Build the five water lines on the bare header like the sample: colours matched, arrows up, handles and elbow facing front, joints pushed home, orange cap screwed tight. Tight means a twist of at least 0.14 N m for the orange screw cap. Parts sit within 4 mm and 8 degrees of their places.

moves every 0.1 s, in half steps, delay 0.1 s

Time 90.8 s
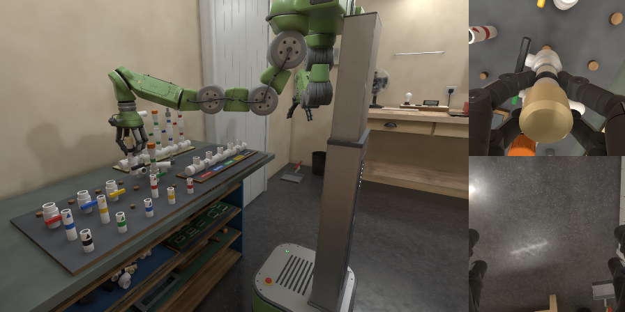C518 R603561643500600500425500567126t518426647i518574647m482574647r482426647e598525571 L405558464500600500404500527016t519515647i518483646m482493643r482506643e481513463

L502460500
hold
hold
L501498498
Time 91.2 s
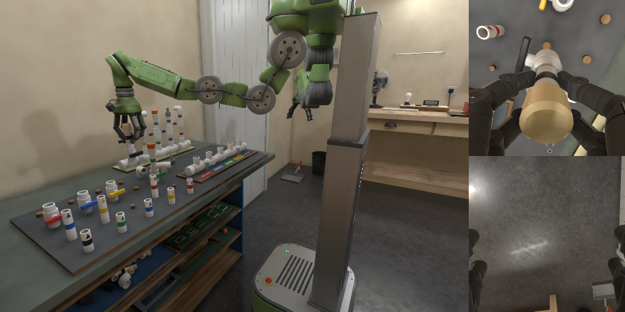C518 R603561643500600500425500567126t518426647i518574647m482574647r482426647e598525571 L405549464500600500404500527016t519515647i518483646m482493643r482506643e480506463

B498503500
B493511500
B486523500
B478535500
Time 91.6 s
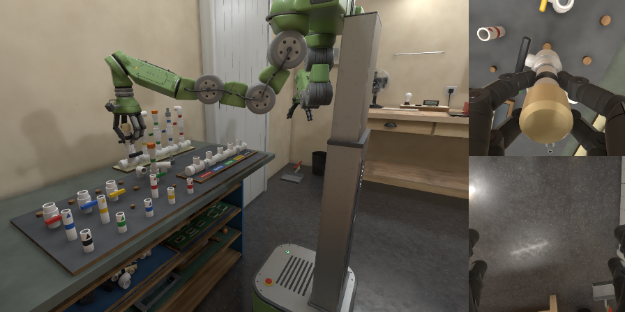C518 R603561642500600500425500567126t518426647i518574647m482574647r482426647e598525569 L405549463500600499404500527016t519515647i518483646m482493643r482506643e480506461

B472545500
B468552500
B467555499
B467553499
